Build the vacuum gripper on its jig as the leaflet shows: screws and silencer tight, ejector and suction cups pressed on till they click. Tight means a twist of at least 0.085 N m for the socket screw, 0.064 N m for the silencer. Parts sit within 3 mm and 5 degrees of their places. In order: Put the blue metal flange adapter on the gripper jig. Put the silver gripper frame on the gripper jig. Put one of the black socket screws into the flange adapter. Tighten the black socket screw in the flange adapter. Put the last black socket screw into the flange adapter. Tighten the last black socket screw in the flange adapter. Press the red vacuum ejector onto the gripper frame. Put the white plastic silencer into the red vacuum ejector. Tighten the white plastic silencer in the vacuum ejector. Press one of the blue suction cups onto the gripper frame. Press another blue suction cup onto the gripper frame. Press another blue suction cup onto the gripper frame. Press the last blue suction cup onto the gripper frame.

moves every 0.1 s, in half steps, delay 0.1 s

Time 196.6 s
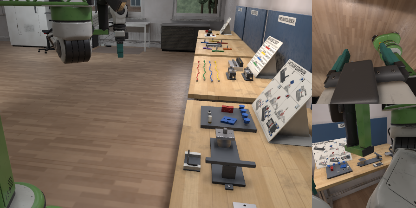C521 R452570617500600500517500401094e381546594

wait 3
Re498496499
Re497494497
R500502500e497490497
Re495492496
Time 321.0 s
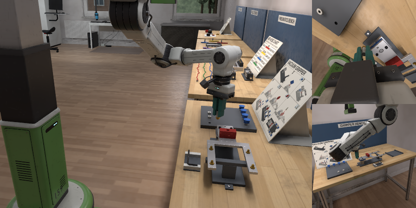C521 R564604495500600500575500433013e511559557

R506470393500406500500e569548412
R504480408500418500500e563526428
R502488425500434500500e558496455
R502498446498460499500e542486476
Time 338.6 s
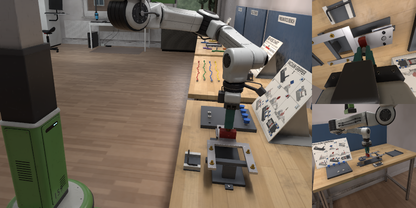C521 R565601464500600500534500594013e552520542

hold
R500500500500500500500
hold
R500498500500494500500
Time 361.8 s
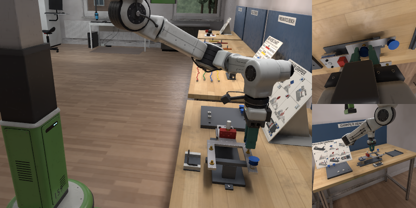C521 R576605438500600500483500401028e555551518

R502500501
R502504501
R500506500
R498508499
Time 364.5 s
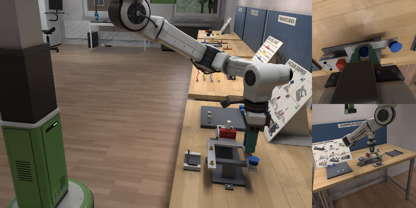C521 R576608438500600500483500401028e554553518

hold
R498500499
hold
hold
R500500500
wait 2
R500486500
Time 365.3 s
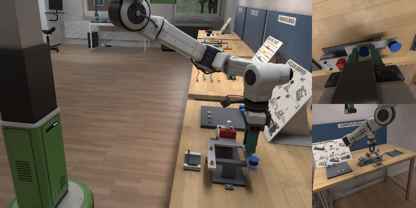C521 R576608438500600500483500401040e554553518

R500470503
R506464521
R510466543500500500508e495476536
R517476568
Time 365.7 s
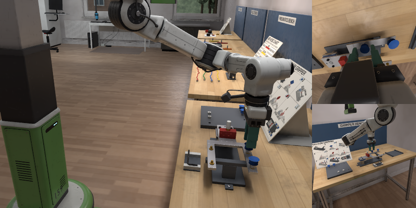C521 R576603440500600500483500401040e554551520

R523488589
R528498607
R530500617e450484578
R532504621e448482574
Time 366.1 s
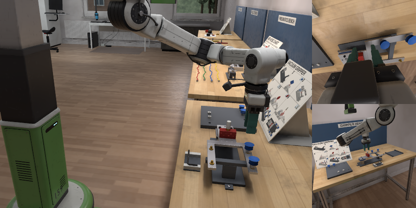C521 R581600458500600500483500401046e548548534

R531506623e446484567
R531510620e449488559
R532510621e451488550
R532512621e455488543
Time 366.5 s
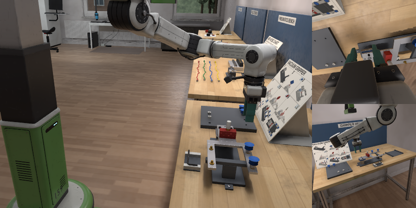C521 R588601484500600499483499401048e537544549

R531512620e460488537
R531516620e465490531
R531516620e468492525
R531518620e477492517
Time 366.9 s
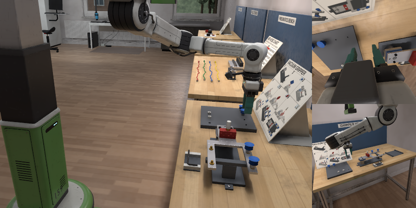C521 R596604510500600499483499401048e528542557

R530520617e487490512
R529520610
R526520597
R521520579
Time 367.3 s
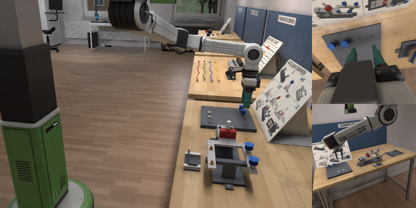C521 R603609535500600499483499401048e524540560

R518520561
R513520540
R506518524
R502510513
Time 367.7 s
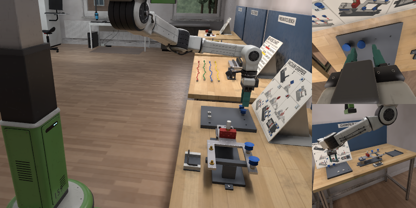C521 R607613549500600499483499401048e526541559

hold
hold
hold
R501516498
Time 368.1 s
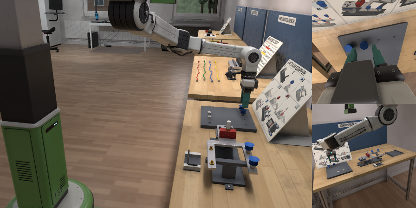C521 R607614551500600500483500401048e526542559

R500534497
R500542497
R500538500
R500526500
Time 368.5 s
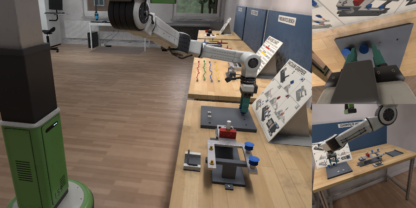C521 R607621551500600500483500401048e526545557

R498516499500500500460e501500498
R500506500500500500460
R500500500500500500460
hold
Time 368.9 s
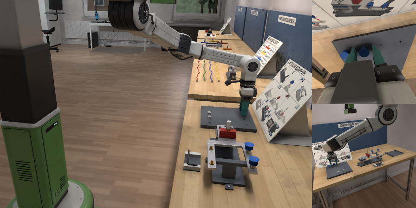C521 R607625551500600500483500401043e527546556

R500500500500500500462
hold
hold
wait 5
R498486499
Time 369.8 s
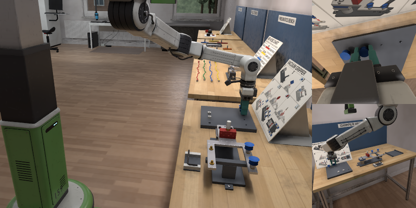C521 R607625551500600500483500401028e527546556

R497470497
R494454489
R488448474
R475450449
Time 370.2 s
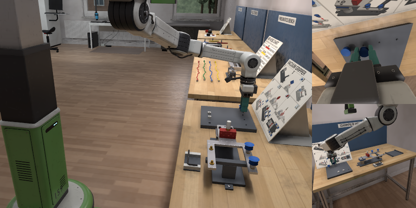C521 R607619550500600500483500401028e526544558

R465456427
R457456409e481490515
R451456398e488490511
R448458393e496494505
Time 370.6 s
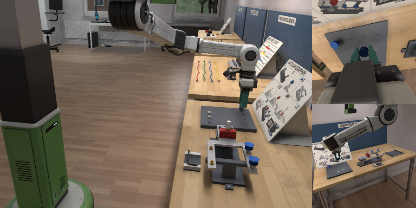C521 R600609535501600500483500401028e521542561

R449460391e504498498
R449462391e512502492
R447464390e519504487
R449468389e530504481
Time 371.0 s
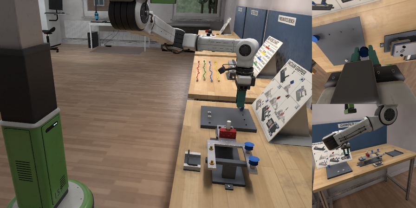C521 R588600513500600500483500401028e521541562

R449470389e539506473
R449470389e546508466
R446472389e553508458
R447476387500500500500e566486454
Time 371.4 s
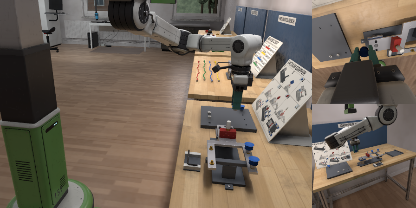C521 R577593489500600500483500401028e529542556

R449480389e573478447
R446482389e572488436
R446486389e577478424
R447490387e576480413
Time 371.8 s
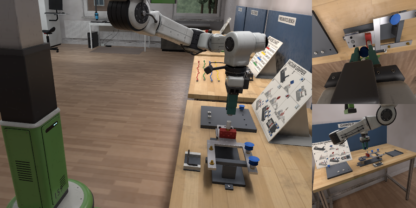C521 R565589465500600500483500401028e544539544

R447496387e567500402
R447508387e555518391
R449518391e545524388
R454534404
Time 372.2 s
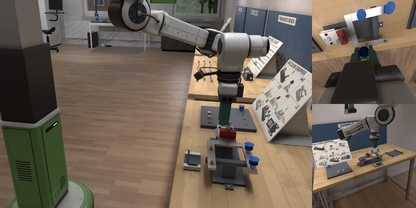C521 R553588441500600500483500401028e558538523

R461546420
R474552445
R484554467
R493544483
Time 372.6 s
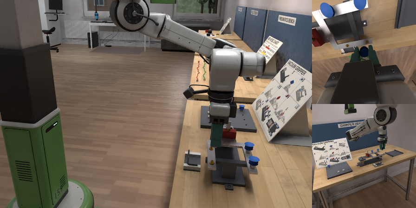C521 R545598424500600501483501401028e562546504

R497532495
R498514499
R500504500
hold
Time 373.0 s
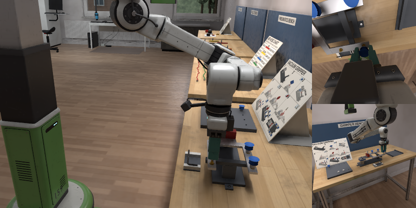C521 R544605422500600500483500401028e560550503

hold
hold
R499502502e503494500
R499504502
R500506500
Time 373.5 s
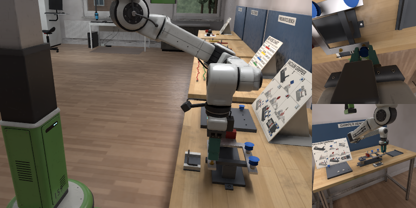C521 R544605422500600500483500401028e561549503

R500506500
R500508500
R500506500
R500504500
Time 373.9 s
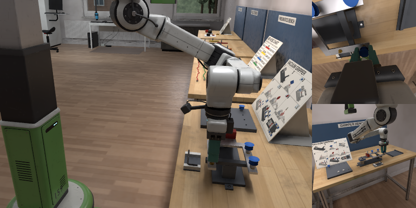C521 R544607422500600500483500401028e560550503

hold
hold
hold
R500504500
R500508500
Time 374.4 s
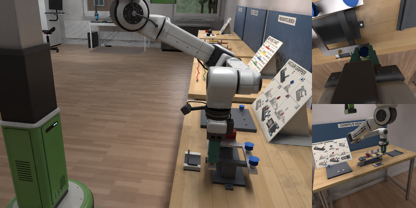C521 R544607422500600500483500401028e560550503

R500510500
R500512500
R500514500
R500514500
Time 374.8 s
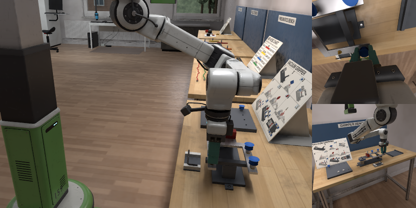C521 R544608422500600500483500401028e560551503

hold
hold
R500506500
R501498498
hold
R500496497
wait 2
R501496498500500500514
R500496500500500500512
hold
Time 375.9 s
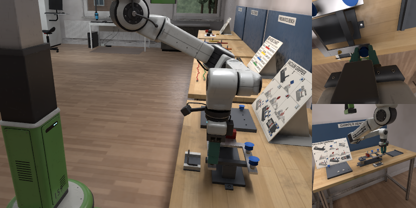C521 R544608422500600500483500401028e560551503

hold
hold
hold
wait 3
R500486500
